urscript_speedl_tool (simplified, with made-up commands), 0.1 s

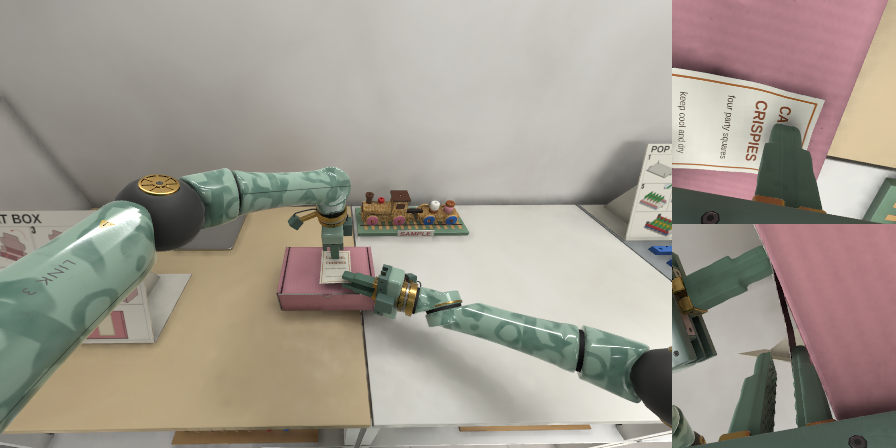R 28 471 339, -91 8 40, 1 98 -18, 14. L -2 479 427, 5 100 1, 0 -1 100, 0. Base. Head 3 41. Camera 1347, 0 66 75, 100 0 0

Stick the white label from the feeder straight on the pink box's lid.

right: speedl(in_tool([-0.025, 0.000, -0.010, 0.00, 0.00, 0.00]), a=5)
right: rq_move(223)
left: speedl(in_tool([0.000, 0.000, 0.000, 0.00, 0.00, 0.00]), a=5)
left: rq_move(255)
set_base([0.000, 0.000, 0.00])
set_head([0.00, 0.00])
